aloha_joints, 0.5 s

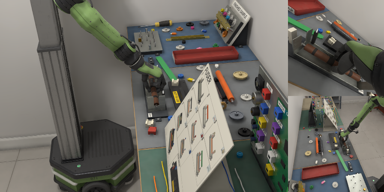R joints -53 83 97 -9 86, 332 -491 34, 0 0 -100, 100 -6 0, 19, tips 15 31 124, 24 65 125, 7 65 125, -10 40 59. Torso joints 814. Base. Camera 158 -1817 843, 8 84 -53, 99 -14 -6
[-0.921, 1.445, 1.699, -0.165, 1.496, 0.20, 0.015, 0.031, 0.124, 0.024, 0.065, 0.125, 0.007, 0.065, 0.125, -0.010, 0.040, 0.059, 0.814, 0.000, 0.000, 0.000]

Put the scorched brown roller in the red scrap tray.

[-0.922, 1.446, 1.700, -0.165, 1.497, 0.05, 0.016, 0.043, 0.120, 0.023, 0.057, 0.123, 0.006, 0.058, 0.123, -0.010, 0.041, 0.057, 0.856, 0.000, 0.000, 0.000]
